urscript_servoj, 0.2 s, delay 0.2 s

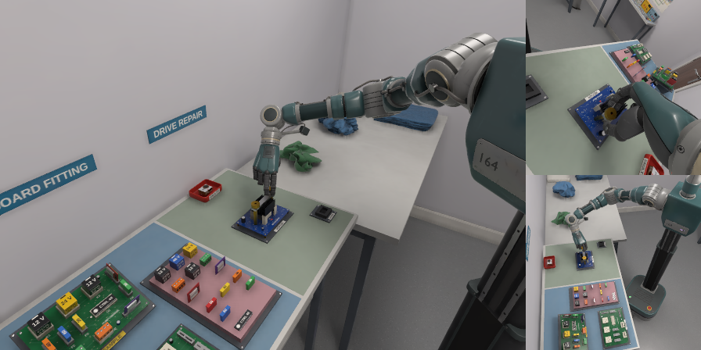R joints -26 60 21 75 103 -79 -100, 308 -514 100, 1 -2 -100, 40 92 -1, 32, tips 15 23 124, 24 71 126, 6 70 125, -10 40 66, -21 39 60. Torso joints 889. Base. Camera 542 304 681, -21 -82 -53, -97 24 1
servoj([-0.4571, 1.0482, 0.3726, 1.3072, 1.7922, -1.3737, -1.7386])
rq_move(170)
set_thumb([0.015, 0.023, 0.124])
set_index([0.024, 0.071, 0.126])
set_middle([0.006, 0.070, 0.125])
set_ring([-0.010, 0.040, 0.066])
set_little([-0.021, 0.039, 0.060])
set_torso([0.889])
set_base([0.000, 0.000, 0.0000])

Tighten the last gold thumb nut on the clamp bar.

servoj([-0.1054, 1.1254, 0.0088, 1.1503, 1.7149, -1.6746, -2.2055])
rq_move(171)
set_index([0.024, 0.070, 0.125])
set_middle([0.006, 0.069, 0.125])
set_ring([-0.010, 0.041, 0.066])
set_little([-0.021, 0.039, 0.059])
set_base([0.000, 0.000, -0.0004])
